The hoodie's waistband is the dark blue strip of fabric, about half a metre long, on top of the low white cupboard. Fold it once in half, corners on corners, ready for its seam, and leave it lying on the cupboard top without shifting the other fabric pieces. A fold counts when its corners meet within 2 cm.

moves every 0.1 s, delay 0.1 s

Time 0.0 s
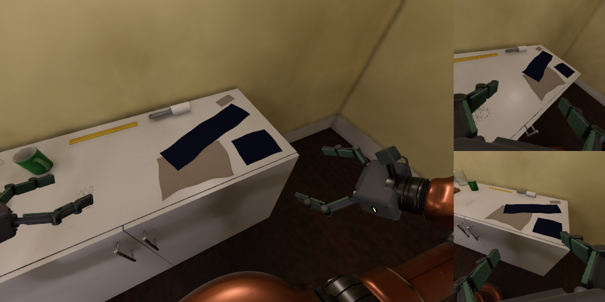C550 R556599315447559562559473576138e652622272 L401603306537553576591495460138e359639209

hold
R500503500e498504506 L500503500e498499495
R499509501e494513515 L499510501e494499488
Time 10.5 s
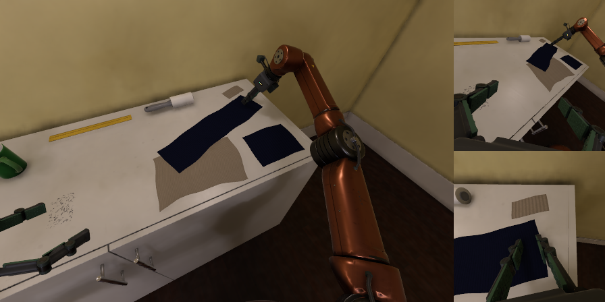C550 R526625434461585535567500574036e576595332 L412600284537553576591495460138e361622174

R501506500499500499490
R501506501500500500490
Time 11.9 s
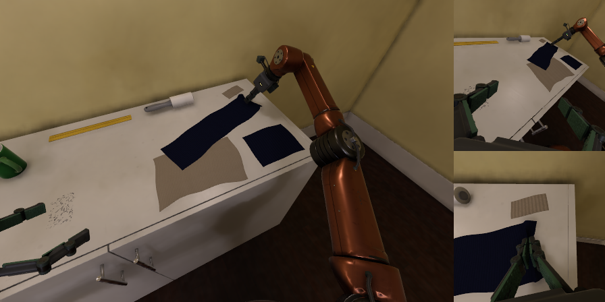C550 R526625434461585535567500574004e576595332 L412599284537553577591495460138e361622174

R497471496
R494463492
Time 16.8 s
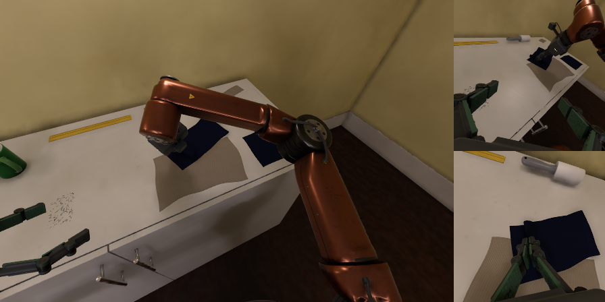C550 R455622357486586550564469571003e548584329 L412600284537553576591495460138e361622174

R495499494492500507522
R496499495489500511500
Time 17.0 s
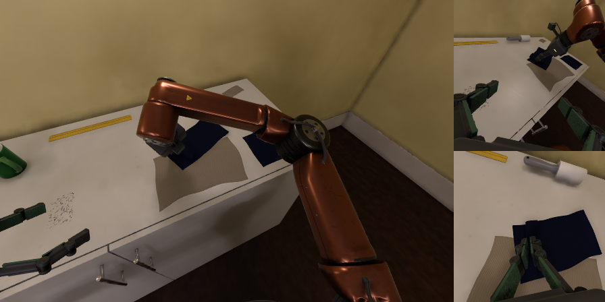C550 R453622355485586548564472572015e549584330 L412600284537553576591495460138e361622174

R496500495488500511500
R492500490491500508500
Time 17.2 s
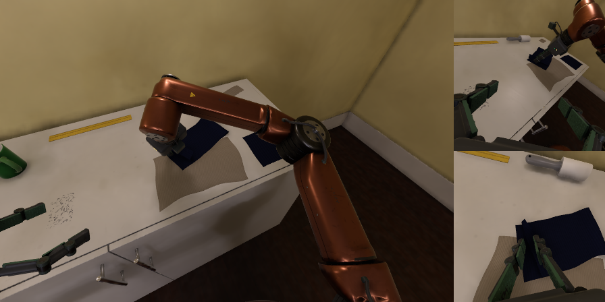C550 R453622355479588542566481573027e551587330 L412599284537553576591495460138e361622174

R488499485
R483497481
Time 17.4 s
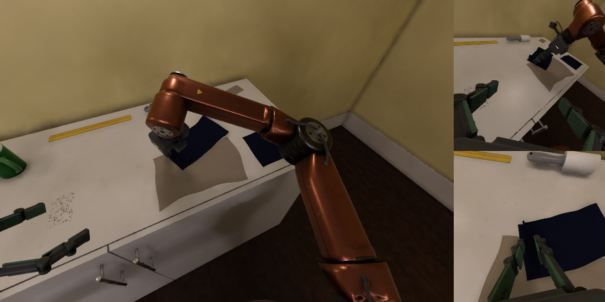C550 R451622353475589537566488574027e551588330 L412599284537553576591495460138e361622174

R482494479
R484489480
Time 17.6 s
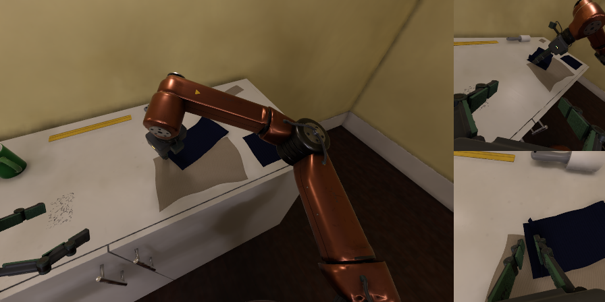C550 R448622350474589537566489574027e548587330 L412599284537553576591495460138e361622174

R488482482500500500518
R494472485
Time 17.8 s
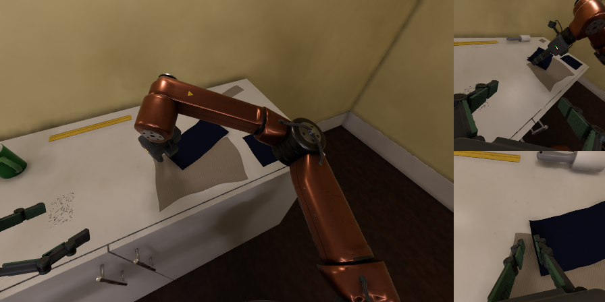C550 R446620346475589537566489574027e545585329 L412600284537553576591495460138e361622174

R501463487500500501540
R512455490500500500540
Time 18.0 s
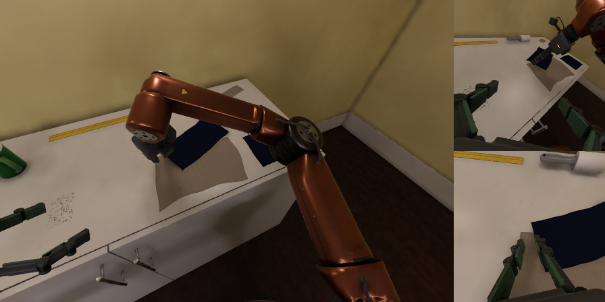C550 R445615344474589537567489574034e544582328 L412600284537553576591495460138e361622174

R522450493500500500540
R531449496500500500540
